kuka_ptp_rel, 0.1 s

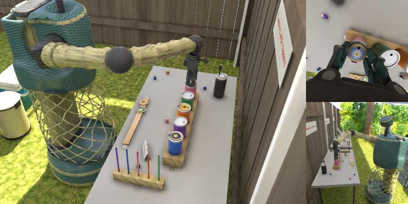R joints 106 17 72 86 106 78 -119, 796 70 184, 0 0 -100, 7 -100 0, 51. Torso joints 562. Base. Camera 1065 -1313 1147, -27 73 -63, 94 34 -1

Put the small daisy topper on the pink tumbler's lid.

PTP_REL {A1 -0.14, A2 0.01, A3 -0.11, A4 0.11, A5 -0.14, A6 -0.19, A7 0.09}
GRIP(45.0)
